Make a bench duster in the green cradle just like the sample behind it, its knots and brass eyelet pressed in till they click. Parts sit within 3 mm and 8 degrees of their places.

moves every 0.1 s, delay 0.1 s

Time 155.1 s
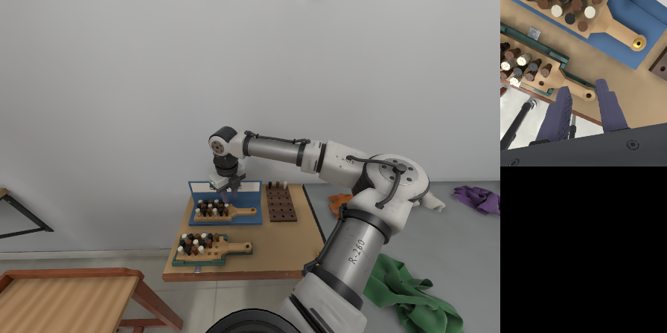C537 R479611352498600501573500568028e558551305

R534500544501504501500e502509502
R534501544501503501500e500508503
R533501544502503500500e497507506
R533500545502504500500e494507509
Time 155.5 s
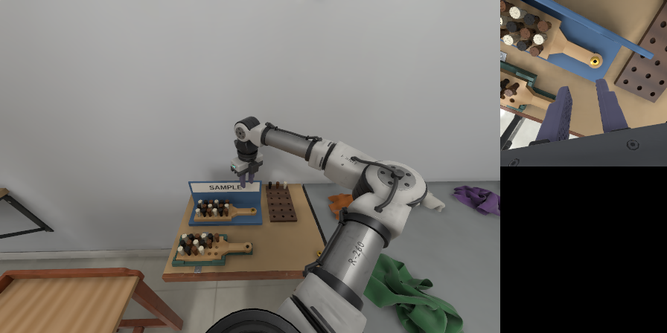C537 R493611371497600502577501564028e559554306

R533500545502504500500e492506510
R533502544501504500500e490508511
R532506543501504501500e487510515
R530514541502504501500
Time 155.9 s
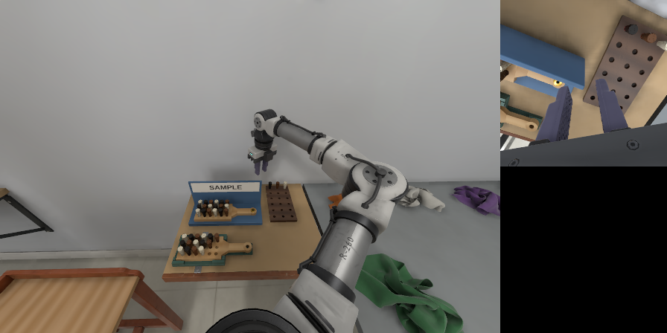C537 R506611388496600504580500560028e555558310

R527523537502504500500
R520533528502504500500
R513539520502504500500
R508543512e497520505
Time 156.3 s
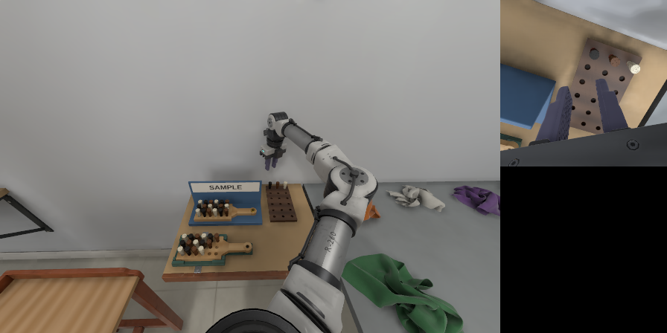C537 R518619405495600505583501555028e550565317

R503544506501501500500e500519501
R501540502501501500500e502520500
R500534500e501517501
R500520500
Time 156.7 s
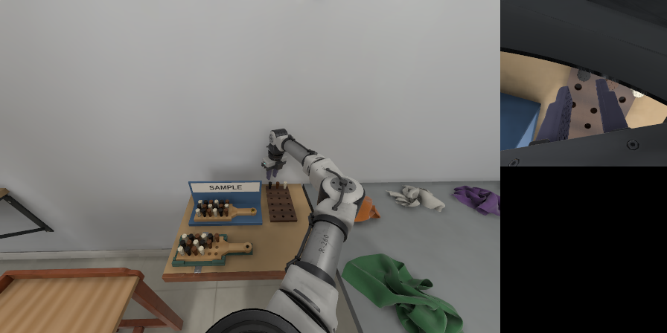C537 R521639409495600507585501552028e549575318

R500507500
hold
hold
R500505501
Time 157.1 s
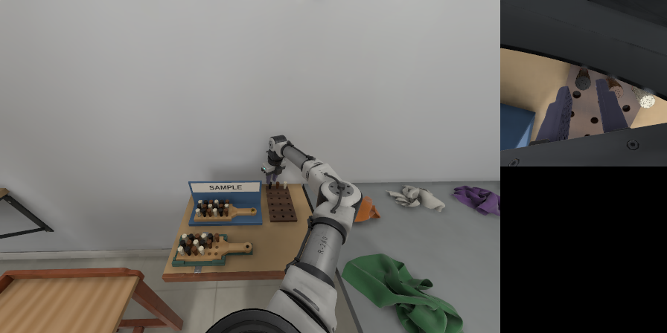C537 R521644409495600507585500552028e549577318

R500511501
R499513501
R500512501
R500508500
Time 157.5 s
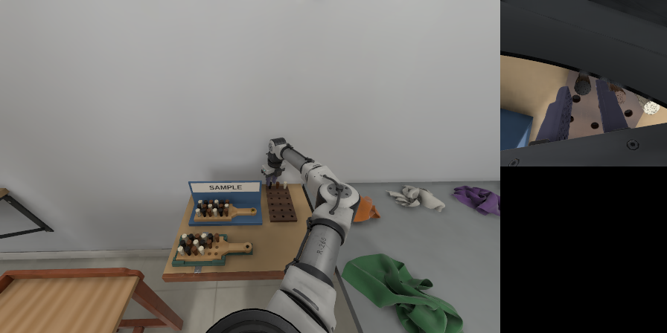C537 R521648409495600507585501552028e549579319

R500505500
hold
hold
R500500500500500499472
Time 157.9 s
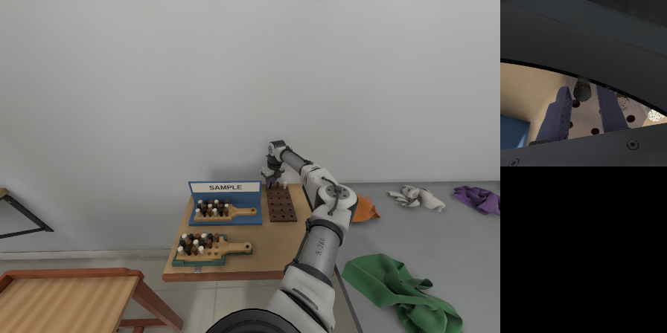C537 R521650409495600507585500552028e549581319

hold
R500500500500500500500
hold
hold
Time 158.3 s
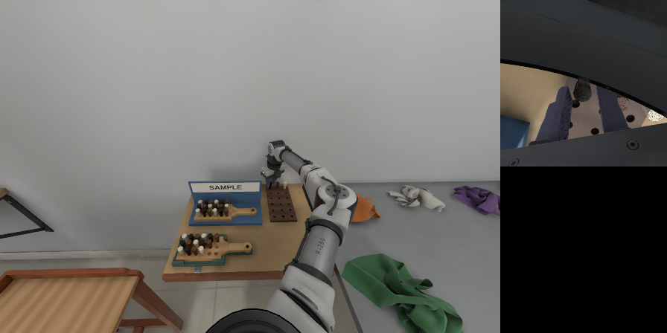C537 R521650410496600507585500552028e548581319

hold
R500497500
R500483499
R500467499e502480498
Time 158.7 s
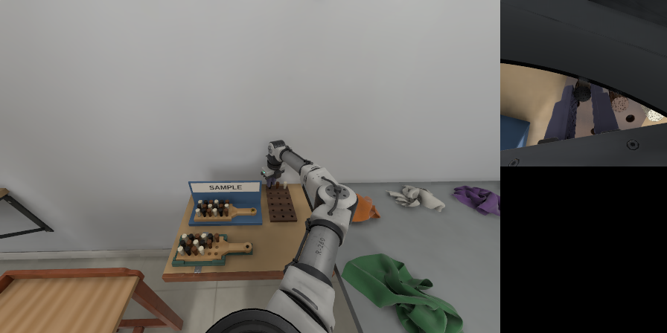C537 R521650409495600507585500552017e548580319

R500454499e501474498
R499449498500499500500e501475497
R499449492500498500500e505474493
R499452483500498500500e511475488
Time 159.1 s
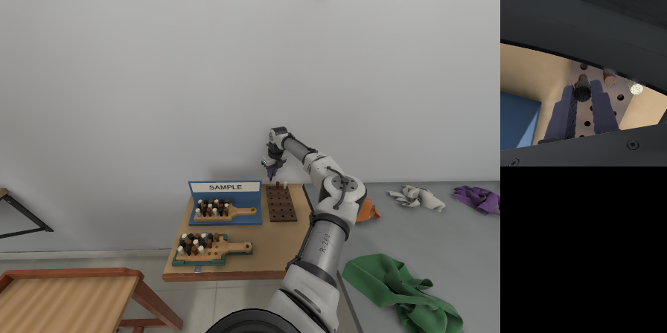C537 R521632409496600508585500553017e549571318

R498462470500497500500e521478478
R498474458499496501500e528483471
R497487451499496501500e530487467
R496496448499497500500e529491465
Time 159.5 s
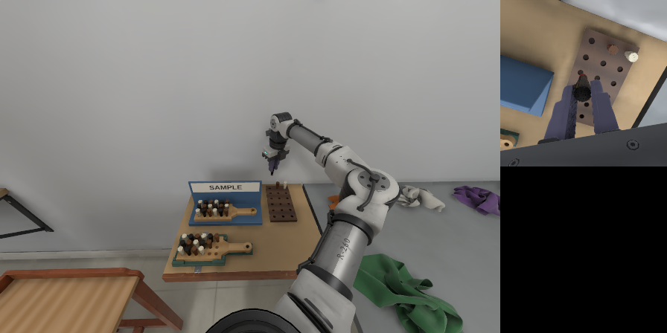C537 R521616399496600508583499556017e558561309

R493500448499497500500e526495466
R489501448499497500500e522495468
R484501449499496500500e517495472
R480501450499496501500e514494474
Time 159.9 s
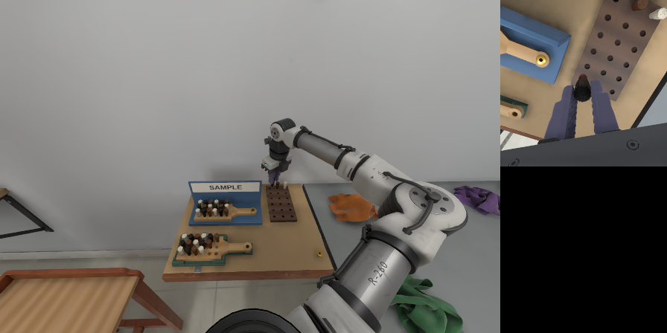C537 R518614374495600508580499560017e569558294

R475502453499497501500
R471501455500497500500
R467501457500496500500e502494492
R464501460499496501500e499493498
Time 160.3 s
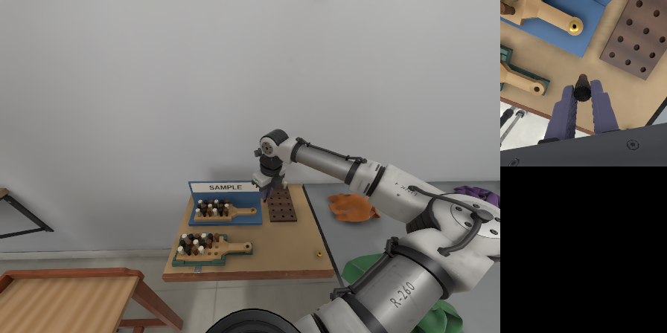C537 R507614354495600508577499564017e574555285

R460501464499497501500e495493506
R457500467500497501500e490492513
R456500469500497500500e486491519
R454500472499497500500e481491526
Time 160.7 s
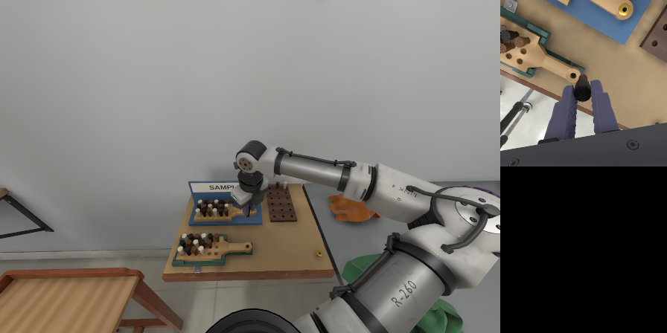C537 R491614337494600507573499568017e572551287

R452500475499497501500e477501534
R452501478500497501500e473509539
R455507481500497501500
R460513484
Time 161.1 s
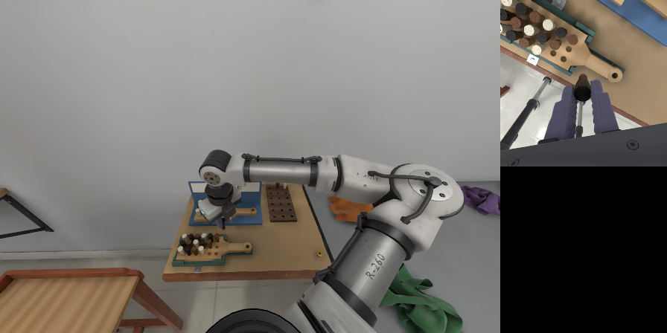C537 R471614326494600506570500571017e562551301

R473520490500499500500
R486525495
R495527498
R498525499e498510506
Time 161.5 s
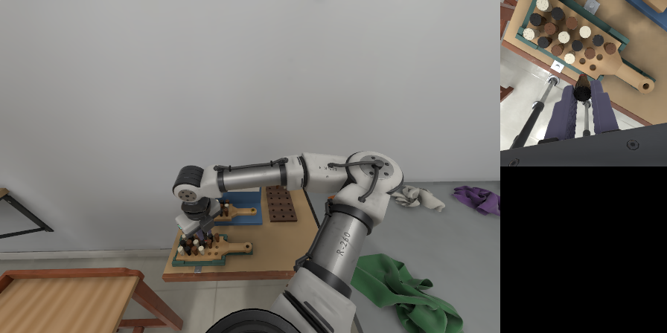C537 R459622321494600506569500572017e552553312

R500515500e499504502
hold
hold
hold
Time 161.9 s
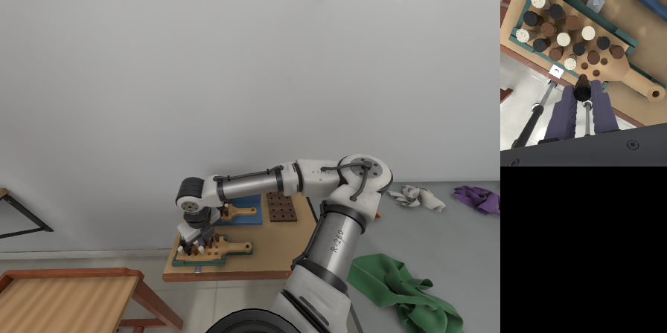C537 R458629321494600506569500572017e551555313

R501516501
R502531501
R501532500
R500525500e497510505
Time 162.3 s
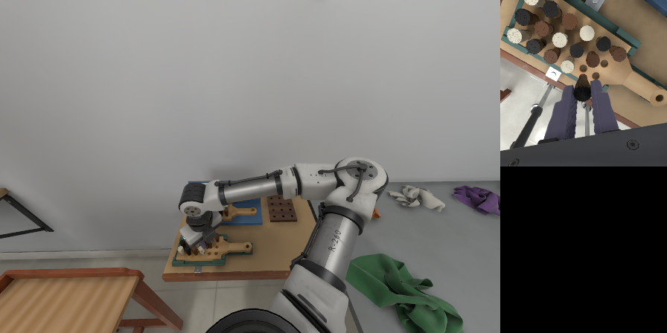C537 R459634321494600506569500572017e551559315

R500519500
R500514500
R500512500
R500511500
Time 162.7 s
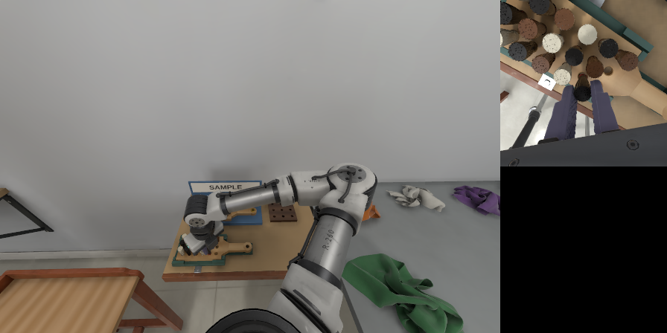C537 R459644321494600506569500573017e550563316

R500509500
R501510500
hold
hold
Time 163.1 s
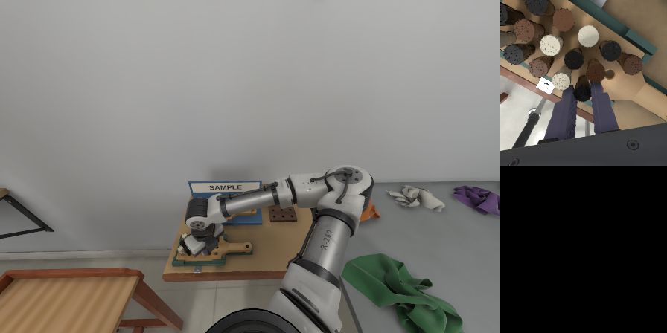C537 R458647321493600506569500573017e550565317

R501505500
R501501500499500499510
R501500500500500499507
hold
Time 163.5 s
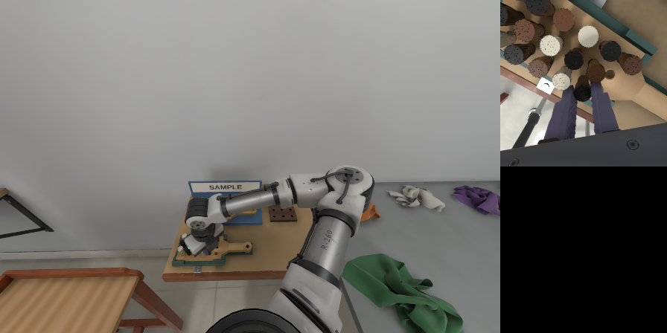C537 R459646321493600506569500573017e550565317

hold
hold
hold
R500497500
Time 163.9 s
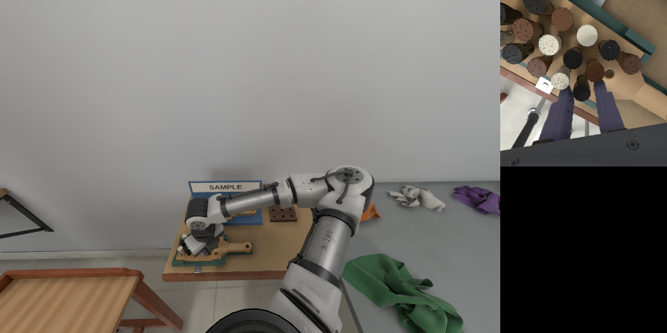C537 R459646321494600506569500573024e550565317

R500486500
R500475500e502484495
R501473500e502483494
R504476503499500500504e508486491
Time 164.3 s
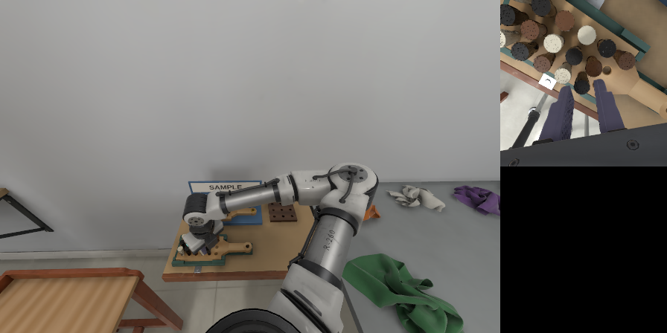C537 R459641321494600507569499573024e550561316

R517487514
R532496526
R541501532500501500500
R543501535500503500500e527503473
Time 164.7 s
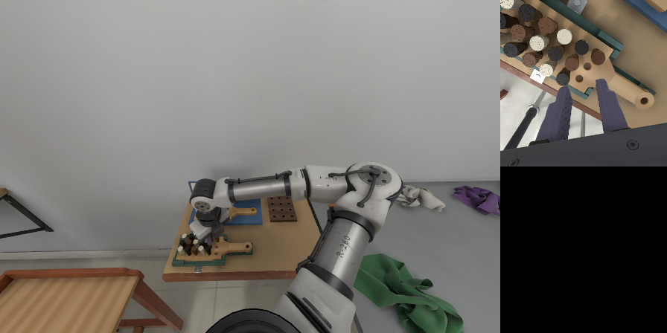C537 R464634325494600506569500573028e557559309

R542501536500504500500e522502476
R541501537500504500500e516503481
R541501537500504500500
R541501538500504499500
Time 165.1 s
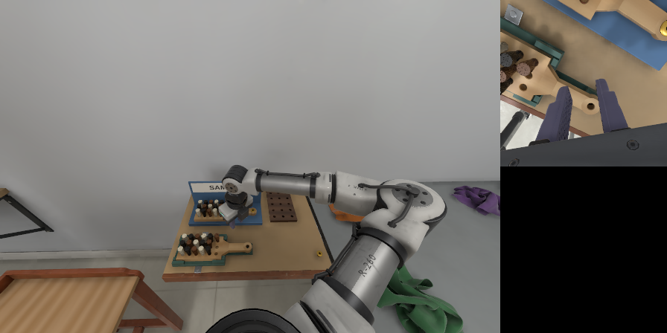C537 R482635341493600506572501570028e567561299

R540501539500504499500
R538501540501505500500e503505497
R538501540501505500500e501502499
R537500540501504500500
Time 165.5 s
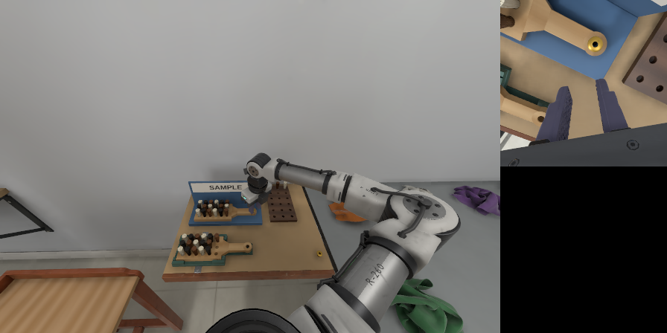C537 R501636360494600506577501564028e570564295

R536500541500504499500
R536501542500504499500
R535501543501504500500e491506514
R534500543501504500500e488506517
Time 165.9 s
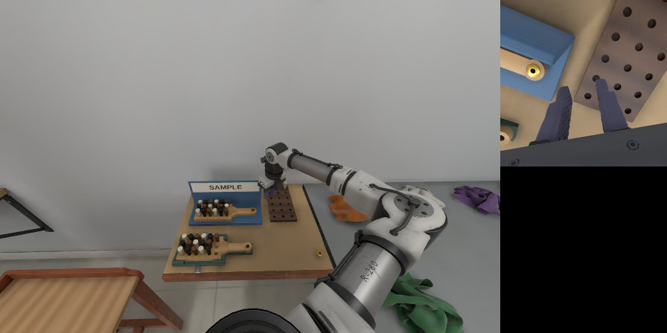C537 R517636378495600507580500559028e568567298

R533500543500504500500e484508521
R532501544500504500500e480508524
R531502544501504499500
R529505542501503499500
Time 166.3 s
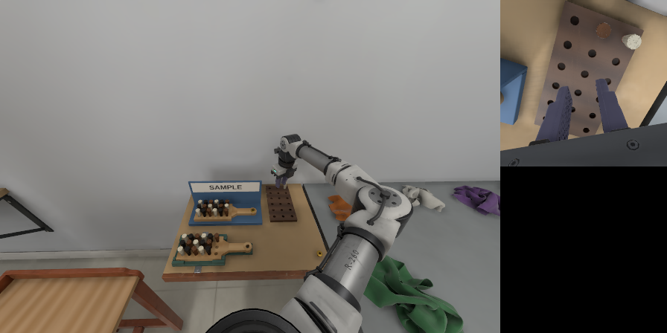C537 R530636394494600506583501555028e562570307

R520515529
R509524515
R502518506
hold
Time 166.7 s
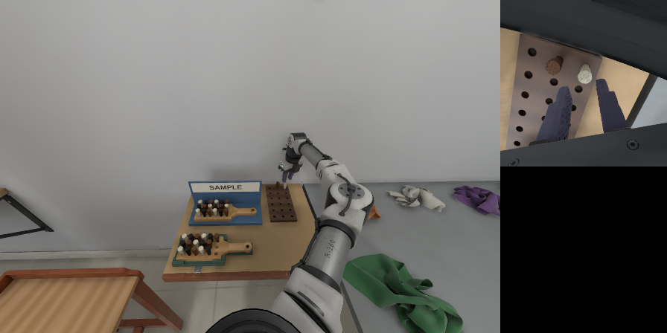C537 R541642409495600507585501552028e553577316

hold
hold
R500506501
R500511501
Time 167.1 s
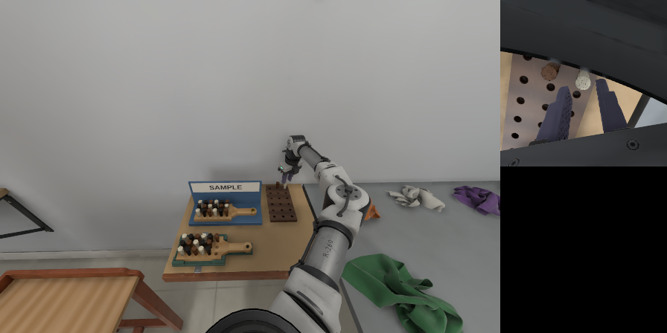C537 R541644410496600507585500552028e553577316

R499514500
R500512500e500502501
R500508500
R500504501
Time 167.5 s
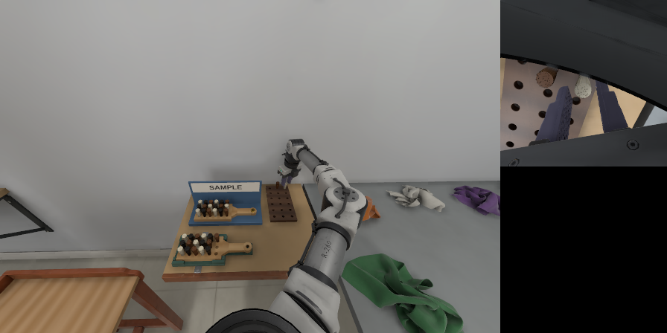C537 R541649410496600507585500552028e552579316

hold
R500501500500500500472
hold
hold
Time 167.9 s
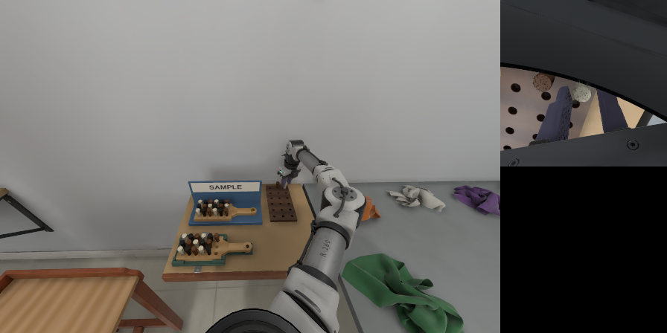C537 R541650410496600507585500552028e552580317

hold
hold
hold
R500491500
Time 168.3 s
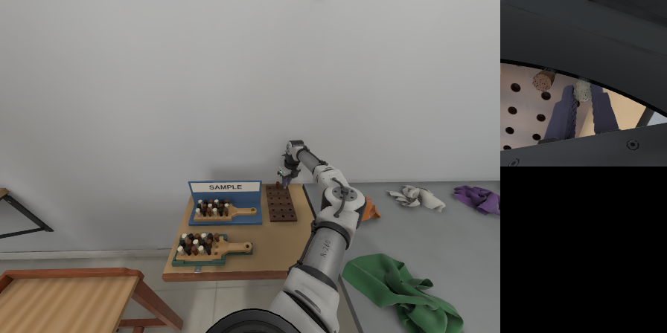C537 R541650410496600507585500552017e552580317

R500475500
R499461498
R497453496e504475494
R492455489500498500500e509474489
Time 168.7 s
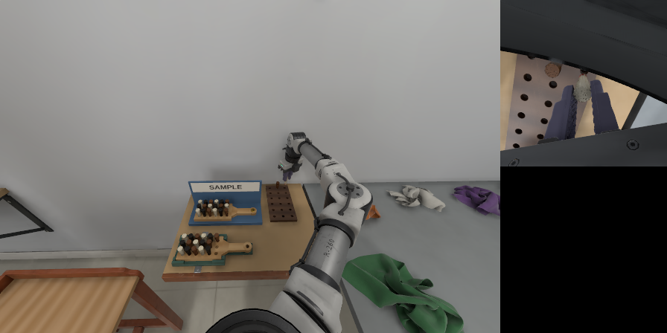C537 R541638410496600508585500552017e553575316

R484463478500496500500e516476483
R477476468500496500500e521481477
R472489461499496500500e522486474
R469498458499496501500e520491476
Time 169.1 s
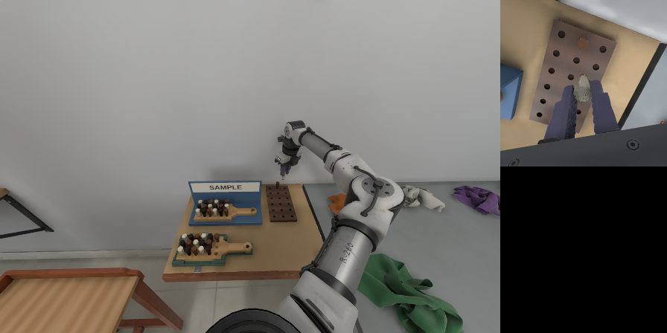C537 R533624399496600508583499556017e559565309

R469500458499497501500e517492478
R468501459499497501500e514493480
R467501460499497500500e511493483
R466501460499497500500e508494487
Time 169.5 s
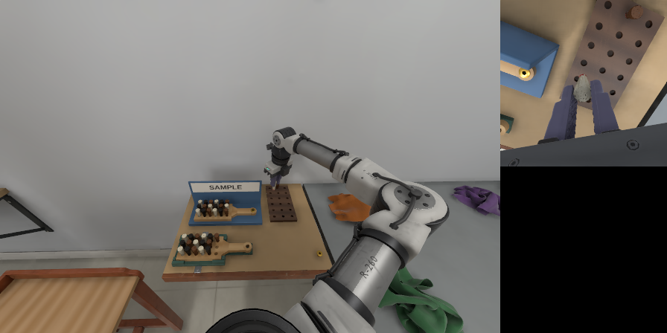C537 R521624383495600508580499560017e567561299

R466501460499496501500e506494489
R465501461500496501500e504493491
R464501462500497500500
R463500463499497500500
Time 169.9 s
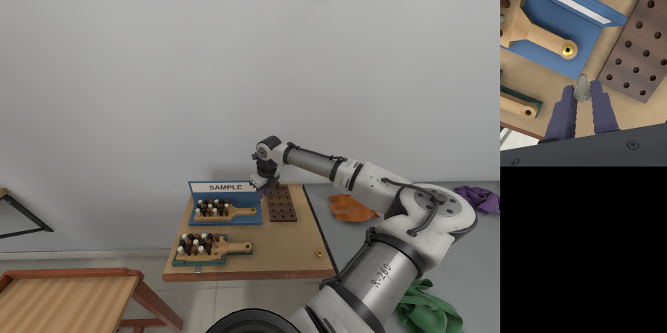C537 R507624365495600507577499564017e569558294

R462501463499496501500
R462501464500496501500e494493505
R461500465500496500500e491491509
R460500465499496500500e488492513
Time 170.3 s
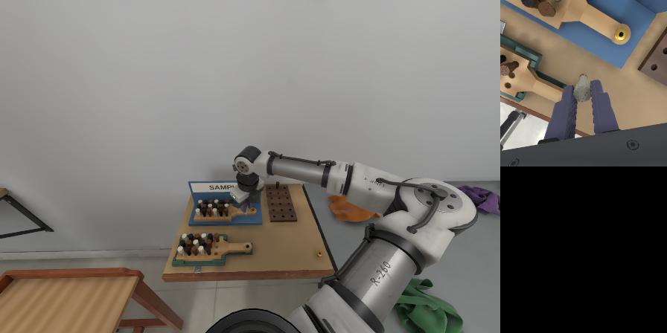C537 R491624349494600507573499568017e568555294

R460501466499496501500e486494516
R460500468500497501500
R460500469500498500500
R467506475
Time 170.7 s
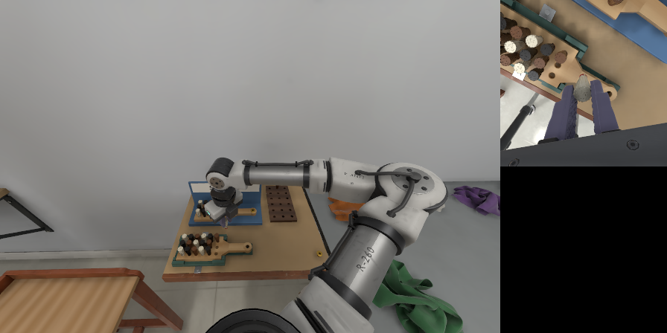C537 R474624334494600506570500572017e562552301

R481515486
R492515494e495504507
R498508498
hold
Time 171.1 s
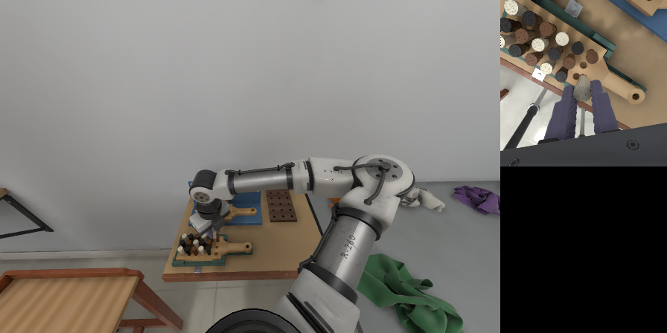C537 R464629327494600506569500572017e555552308

hold
R500516501
R500530501
R500532500
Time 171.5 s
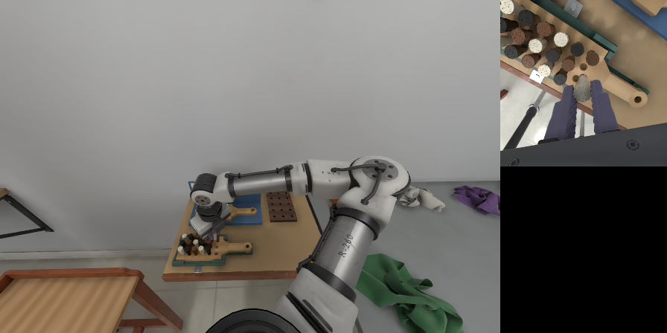C537 R464634327494600506569500572017e555554309

R500526500e498510506
R500519500
R500514500
R500512500
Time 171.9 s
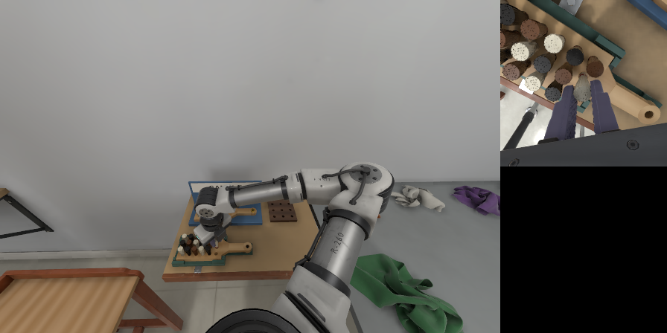C537 R464644327494600506569500572017e554559312

R500511500
R500509500
R501509500
hold
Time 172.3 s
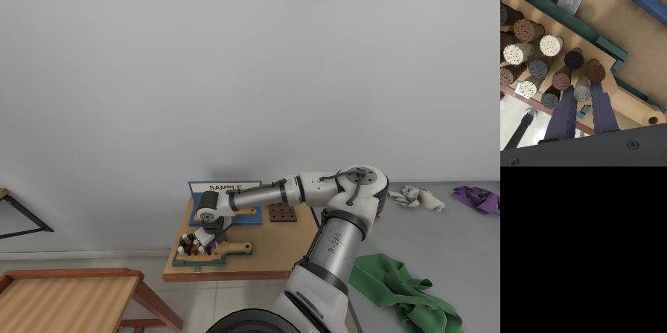C537 R464647327493600506569500572017e553562313

R501510500
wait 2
R501504500
R501500499500500499510
R501499499500500499507
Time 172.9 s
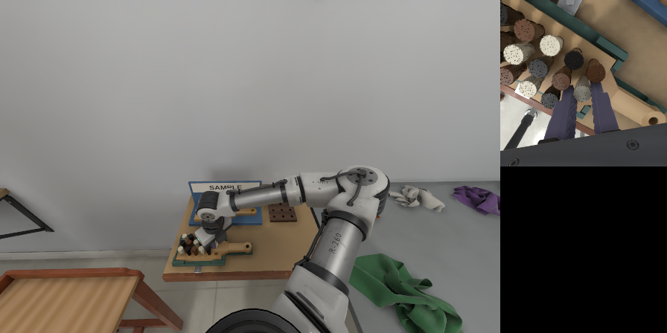C537 R464647327493600506569500572017e554562313

hold
hold
R500497500
R499486501e501489497
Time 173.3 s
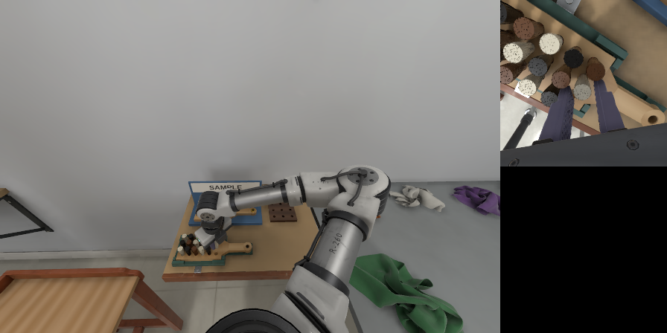C537 R465646327494600506569500572024e554561313

R500475500e502484494
R501472501e502485493
R504475503e505488491
R514481510e513492485
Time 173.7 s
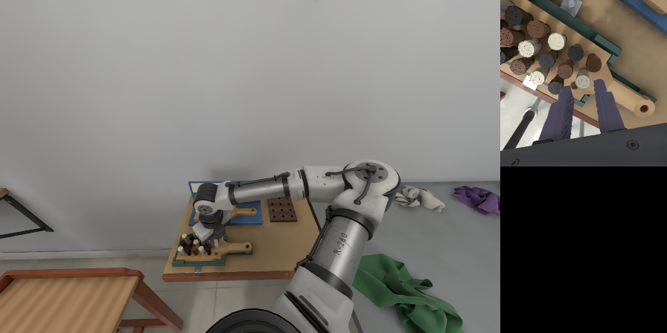C537 R465638327494600506569499572024e555556311

R526486517499500501504e520496478
R536492524
R542497529500500500500
R542500532
